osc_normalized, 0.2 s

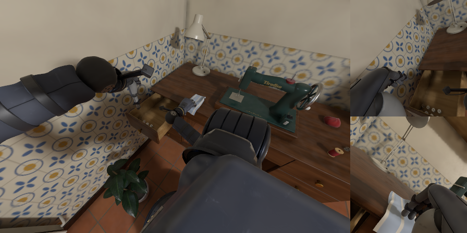R 351 -589 782, -3 -64 -77, 0 -77 64, 56, tips 13 -15 122, 21 56 125, 4 58 126, -12 57 122, -29 62 111. L 431 -283 1048, 5 -22 -97, -68 70 -20, 96, tips 15 12 123, 21 -106 124, 4 -106 125, -13 -107 122, -28 -104 102. Camera 95 -64 1349, 37 -53 -76, -82 -58 0

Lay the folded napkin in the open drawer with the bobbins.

[0.000, 0.000, 0.000, 0.000, 0.000, 0.000, -0.15, 0.000, 0.000, 0.000, 0.000, 0.000, 0.000, 0.000, 0.000, 0.000, 0.000, 0.000, 0.000, 0.004, -0.015, -0.005, 0.000, 0.000, 0.000, 0.000, 0.000, 0.000, -1.00, 0.000, 0.000, 0.000, 0.000, 0.000, 0.000, 0.000, 0.000, 0.000, 0.000, 0.000, 0.000, 0.000, 0.000, 0.000]
